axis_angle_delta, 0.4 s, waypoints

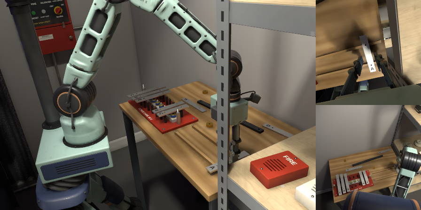R 449 -198 54, 0 0 -100, 21 -98 0, 41. Base. Camera 109 -840 577, 19 88 -44, 96 -25 -10

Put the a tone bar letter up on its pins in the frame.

position: 0.0 0.0 -1.8
